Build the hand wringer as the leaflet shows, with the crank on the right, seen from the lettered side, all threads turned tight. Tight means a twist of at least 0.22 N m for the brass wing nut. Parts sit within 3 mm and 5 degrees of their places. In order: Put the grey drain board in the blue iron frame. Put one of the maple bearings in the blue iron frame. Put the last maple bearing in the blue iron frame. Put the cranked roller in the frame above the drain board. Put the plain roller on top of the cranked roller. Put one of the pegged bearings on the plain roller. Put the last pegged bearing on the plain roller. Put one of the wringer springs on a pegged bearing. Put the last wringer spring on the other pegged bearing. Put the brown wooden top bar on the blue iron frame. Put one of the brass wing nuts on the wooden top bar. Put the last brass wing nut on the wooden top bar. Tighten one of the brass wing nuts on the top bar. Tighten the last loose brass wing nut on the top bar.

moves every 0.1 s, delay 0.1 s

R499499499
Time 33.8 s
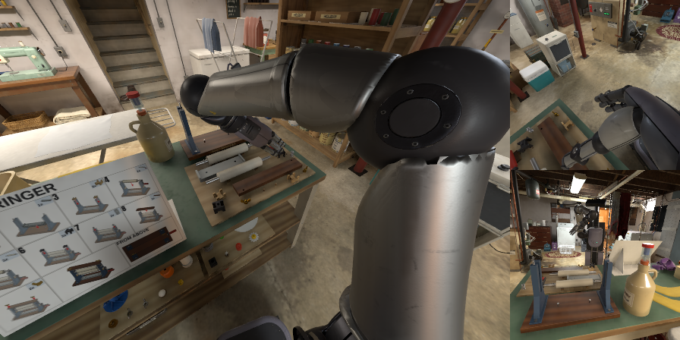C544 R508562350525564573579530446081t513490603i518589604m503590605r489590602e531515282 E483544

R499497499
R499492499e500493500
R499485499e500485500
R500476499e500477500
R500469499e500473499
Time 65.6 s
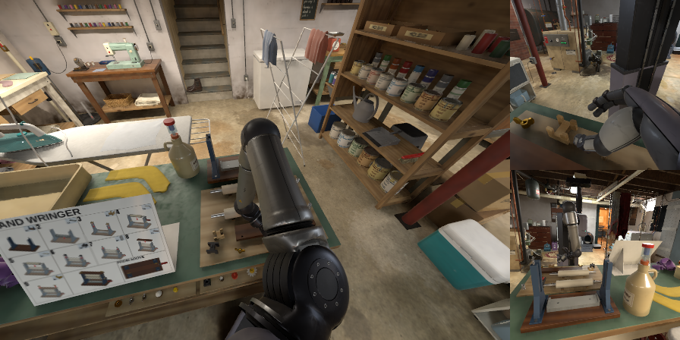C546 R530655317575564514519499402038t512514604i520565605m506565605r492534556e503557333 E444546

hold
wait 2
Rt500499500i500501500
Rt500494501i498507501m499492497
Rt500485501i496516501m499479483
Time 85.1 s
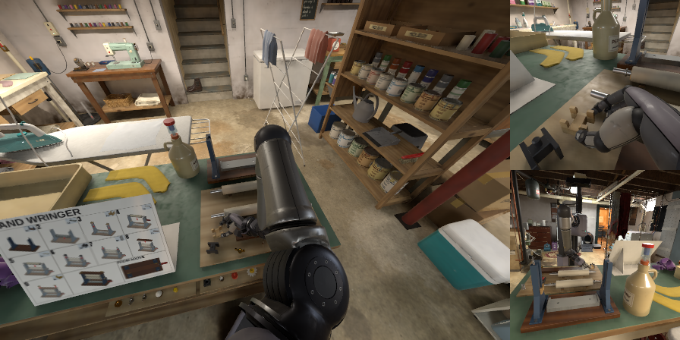C546 R468658325428565474466501594016t513520604i513559605m505537554r492534549e510561335 E444546

R492455519506505501500
R489454527509507501500
R486455537512510502500r500501499
R484456545514512502500
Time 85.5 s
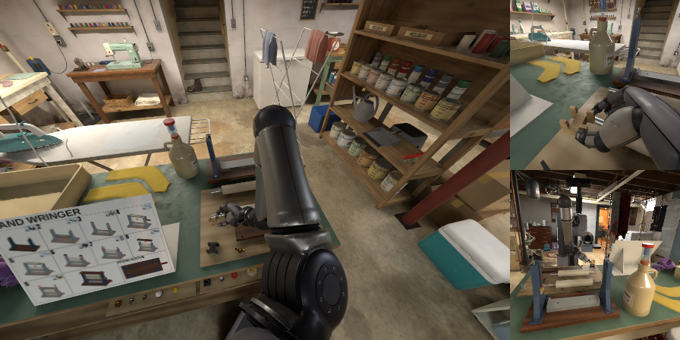C546 R466644331427565480470495595016t513520604i513559605m505538553r492535548e510547330 E444546

R483459551515514503500
R482461554515516503500
R483462556516518503500
R485463557516519503500
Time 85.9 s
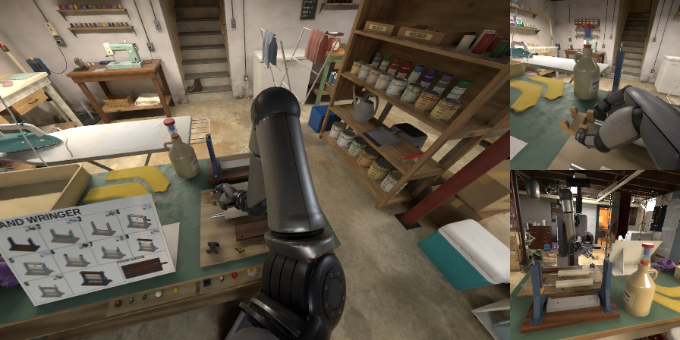C546 R461632347424565500483480597016t513520604i513559605m505538553r492536547e509537325 E444546

R487464557515520503500
R489464556514521503500
R492464555512522504500
R494465553511523504500
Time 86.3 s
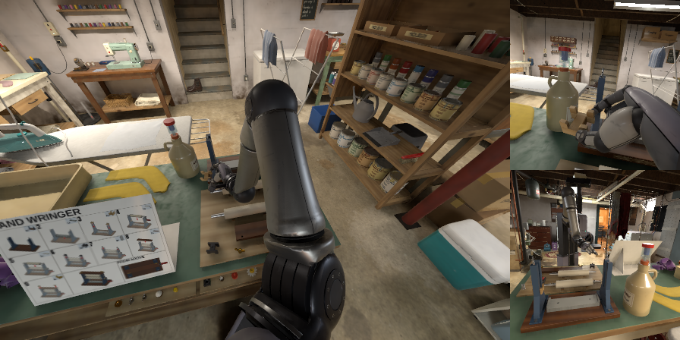C546 R457620366425560527504464593016t513520604i513559605m505538553r492536547e507533322 E444546

R498466551510524504500
R500467548509524504500
R503468546507524505500
R506469543505524505500
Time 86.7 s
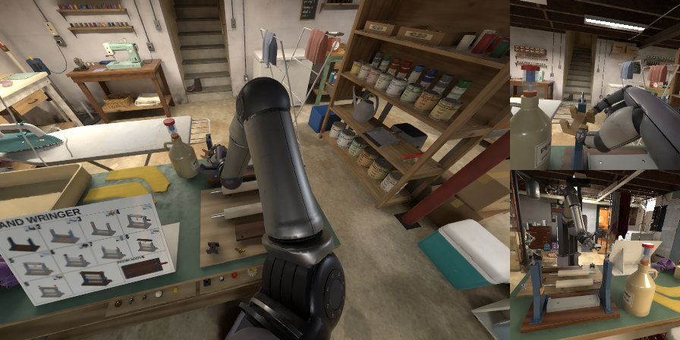C546 R456609383432553551528455585016t513520604i513559605m505538553r492536547e503532320 E444546

R509470540503525506500
R511472537502525506500
R513475534500525506500
R514477531499525507500
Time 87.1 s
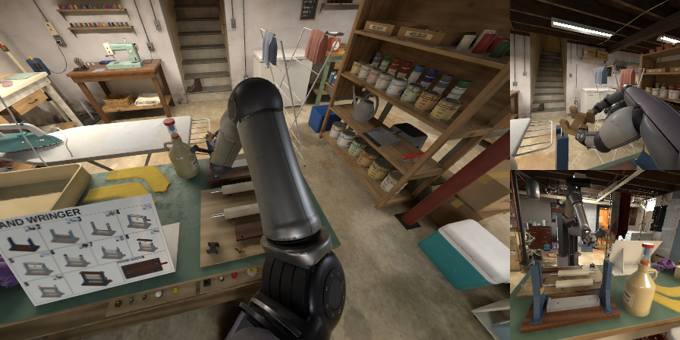C546 R458600398445547570552454572016t513520604i513559605m505538553r492536547e500532319 E444546

R515479528497524507500
R516481525496524508500
R517484521494523509500
R518487518493522510500
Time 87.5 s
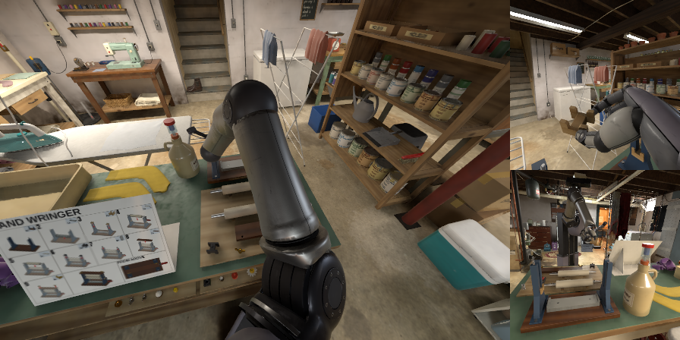C546 R463593408462545581572460556016t513520604i513559605m505538553r492536547e498533319 E444546

R518490515491521510500
R516492513490520511500t502514496
R515494510489518511500
R513497507489516511500
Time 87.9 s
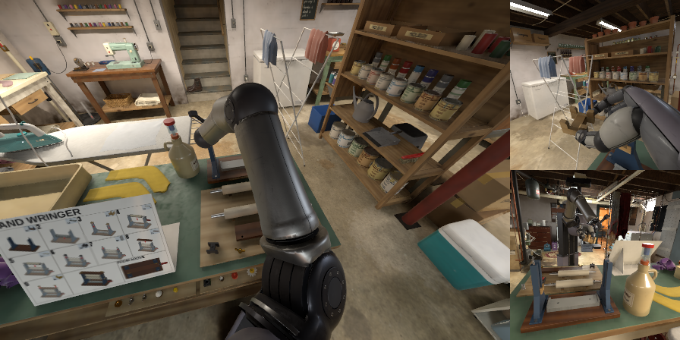C546 R469590414477549584587473540016t513520604i513559605m505538553r492536547e499535320 E444546

R511498505490514510500
R510500503490513510500
R508501502490512509500
R507502500490510509500
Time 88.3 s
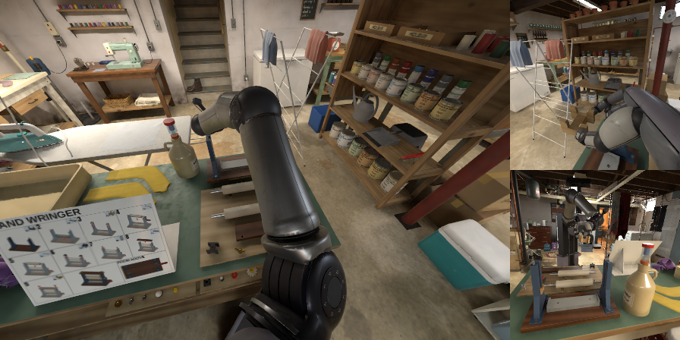C546 R473590416484556581595487527016t514520604i513559605m505538553r492536547e501537323 E444546

R505502499491508508500
R504503499493507508500
hold
hold
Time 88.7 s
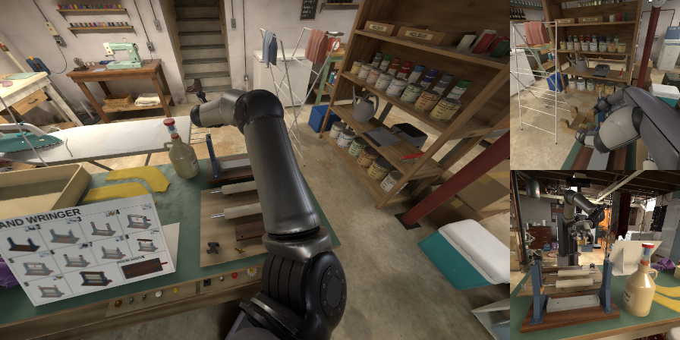C546 R475591416487563576598499518016t514520604i513559605m505538553r492536547e502539324 E444546

R500500498499501501500
R500499498
hold
hold
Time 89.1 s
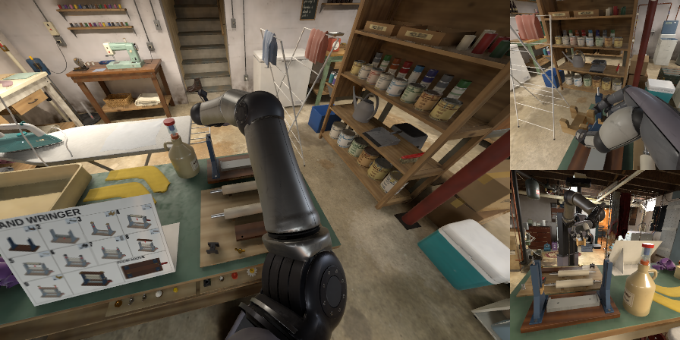C546 R476592416487564575599502516016t514520604i513559605m505538553r492536547e502539325 E444546

hold
hold
R501498499
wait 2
R501498498 B503503500
R500498498 B511512500
B522524500
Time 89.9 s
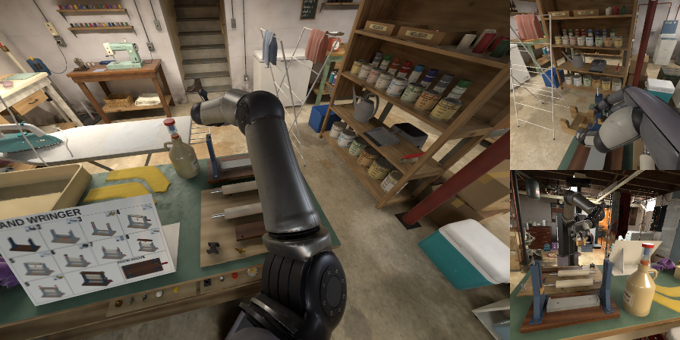C546 R476592416487565575599502516016t514520604i513559605m505538553r492536547e502539325 E444546

B531533500
B535538500
B535537500
B529531500
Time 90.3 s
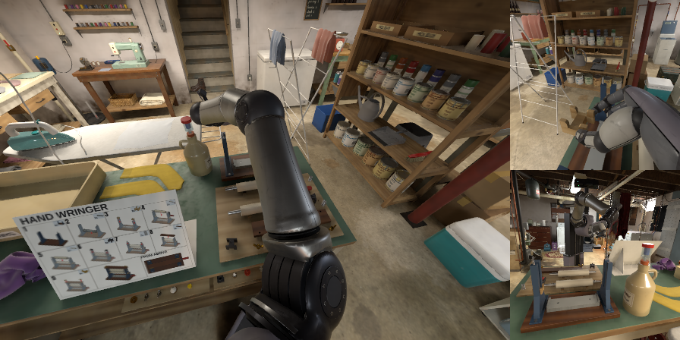C546 R476591416487564575599501516016t514520604i513559605m505538553r492536547e506539325 E444546

B519520500
B508509500
hold
Rt501513497i501486496
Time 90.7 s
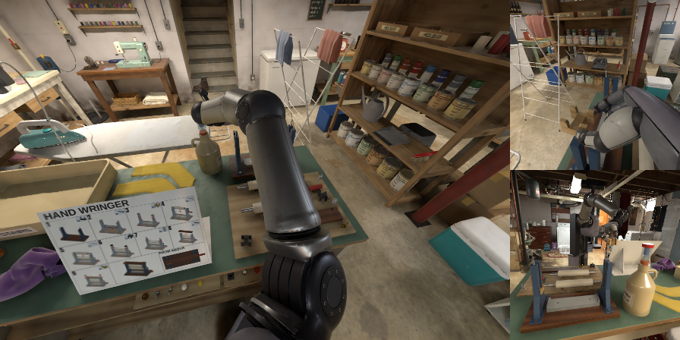C546 R477591416487564575599501516016t514520604i513559605m505538553r492536547e504539325 E444546

hold
hold
hold
hold
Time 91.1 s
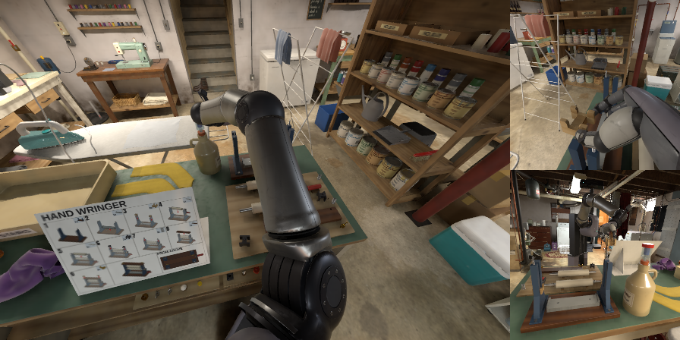C546 R476592416487565575599501516016t514519604i512559605m505538553r492536547e503539325 E444546

hold
hold
hold
R500500498
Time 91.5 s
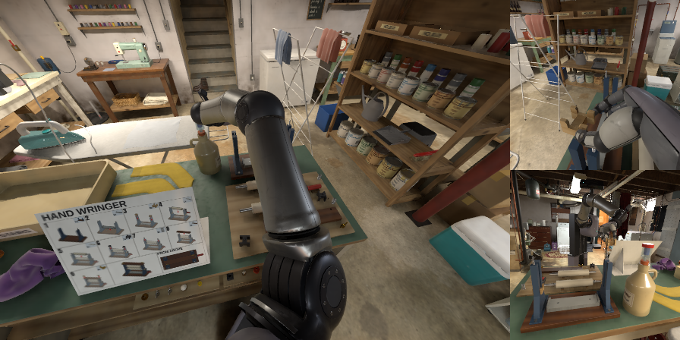C546 R476592416487565575599502516016t514519604i512559605m505538553r492536547e503539325 E444546

R500507499
R501516500
R501526500t499514497
R500533500
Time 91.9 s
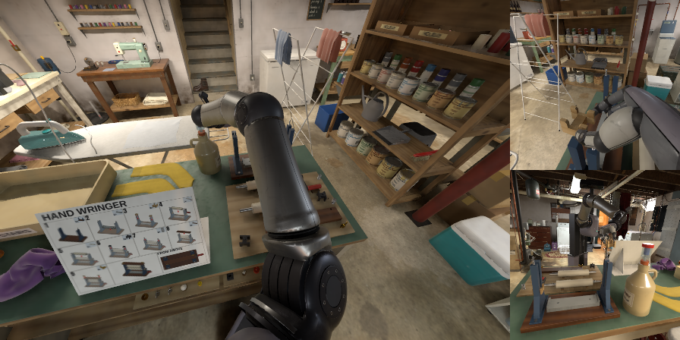C546 R476594417487565575599501516016t514519604i512559605m505538553r492536547e502540325 E444546

R500533499
R500529499
R501518498
R501510498
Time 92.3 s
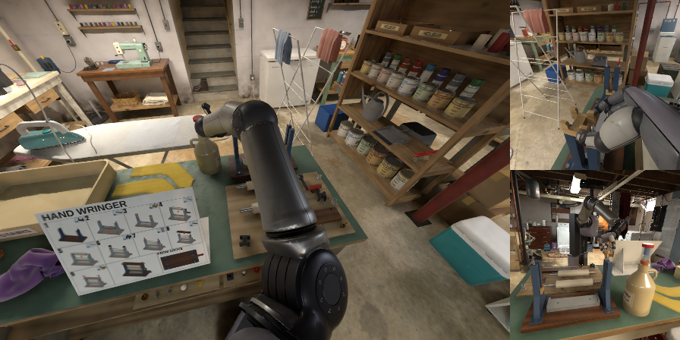C546 R476605417487564575599501516016t512519604i512559605m505538553r492536547e500544327 E444546

R501503498
hold
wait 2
R500501499501499499500
R501503499502498499500
